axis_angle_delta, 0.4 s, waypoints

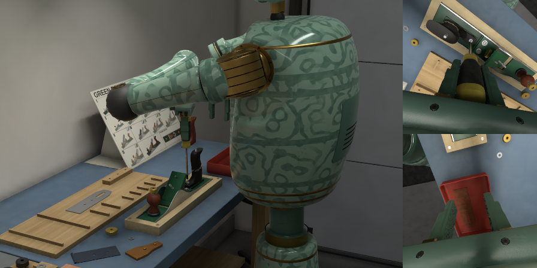R 339 -207 1092, 1 1 -100, 100 -1 1, 42. L 356 -4 1083, 0 -1 -100, -35 94 -1, 29. Base. Camera -441 1504 1616, 42 -86 -30, -90 -44 0

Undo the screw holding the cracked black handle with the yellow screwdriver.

right position: 0.0 0.0 0.0; rotation: 0.13 -0.99 0.06 0.1
left position: -0.2 -0.2 0.0; rotation: 0.00 -0.01 -1.00 55.0; gripper: 1.9
base: 0.0 0.0 0.0
